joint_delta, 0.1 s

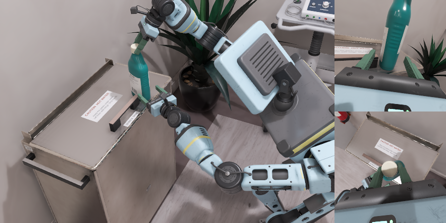R joints 158 46 -70 69 82 -100 18, 652 -387 1088, 58 3 -81, 7 -100 1, 40. L joints 115 -14 -72 63 -153 12 -141, 624 -323 905, 43 -90 5, -90 -43 0, 80. Torso joints 182. Camera 731 914 1858, -11 -75 -65, -98 18 -5

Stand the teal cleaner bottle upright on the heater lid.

R499499499500501499500461 L514483491464511484501500
